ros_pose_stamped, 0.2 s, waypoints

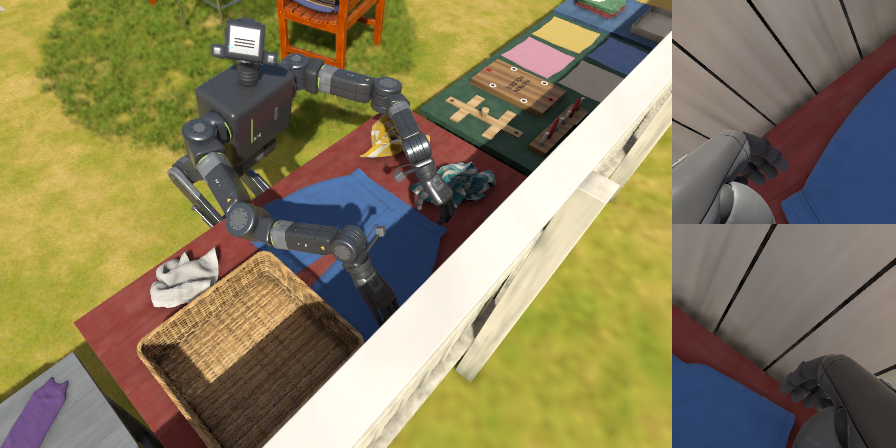R 757 -283 884, -1 0 -100, 99 -12 -1, 71, tips 15 4 125, 21 90 126, 4 90 125, -12 90 122, -27 92 108. L 711 81 882, -1 0 -100, -99 12 1, 68, tips 15 -6 125, 21 -88 125, 4 -89 125, -12 -89 122, -28 -91 109. Base. Camera 989 -807 1951, -36 50 -79, 80 60 2
right_pose: {position: {x: 0.7572, y: -0.2831, z: 0.8844}, orientation: {x: -0.747, y: -0.664, z: 0.004, w: 0.002}}
right_gripper: {position: 0.0711}
right_thumb: {thumb_x: 0.0148, thumb_y: 0.0036, thumb_z: 0.1246}
right_index: {index_x: 0.0209, index_y: 0.0898, index_z: 0.1256}
right_middle: {middle_x: 0.0040, middle_y: 0.0897, middle_z: 0.1253}
right_ring: {ring_x: -0.0124, ring_y: 0.0902, ring_z: 0.1217}
right_little: {little_x: -0.0272, little_y: 0.0917, little_z: 0.1081}
left_pose: {position: {x: 0.7112, y: 0.0813, z: 0.8819}, orientation: {x: 0.664, y: -0.748, z: -0.004, w: 0.002}}
left_gripper: {position: 0.0676}
left_thumb: {thumb_x: 0.0151, thumb_y: -0.0057, thumb_z: 0.1247}
left_index: {index_x: 0.0210, index_y: -0.0879, index_z: 0.1253}
left_middle: {middle_x: 0.0041, middle_y: -0.0887, middle_z: 0.1253}
left_ring: {ring_x: -0.0124, ring_y: -0.0888, ring_z: 0.1216}
left_little: {little_x: -0.0277, little_y: -0.0906, little_z: 0.1087}
base: {forward: 0.0000, left: 0.0000, turn_left: 0.000}

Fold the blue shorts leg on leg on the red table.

right_pose: {position: {x: 0.7752, y: -0.2865, z: 0.8458}, orientation: {x: -0.748, y: -0.664, z: 0.000, w: -0.001}}
right_gripper: {position: 0.0708}
right_thumb: {thumb_x: 0.0154, thumb_y: 0.0042, thumb_z: 0.1238}
right_index: {index_x: 0.0209, index_y: 0.0905, index_z: 0.1248}
right_middle: {middle_x: 0.0040, middle_y: 0.0896, middle_z: 0.1253}
right_ring: {ring_x: -0.0125, ring_y: 0.0907, ring_z: 0.1217}
right_little: {little_x: -0.0272, little_y: 0.0925, little_z: 0.1077}
left_pose: {position: {x: 0.7179, y: 0.0836, z: 0.8445}, orientation: {x: 0.664, y: -0.748, z: -0.003, w: 0.000}}
left_thumb: {thumb_x: 0.0153, thumb_y: -0.0058, thumb_z: 0.1247}
left_index: {index_x: 0.0210, index_y: -0.0877, index_z: 0.1251}
left_ring: {ring_x: -0.0124, ring_y: -0.0883, ring_z: 0.1216}
left_little: {little_x: -0.0277, little_y: -0.0906, little_z: 0.1089}
base: {forward: 0.0000, left: 0.0001, turn_left: 0.000}
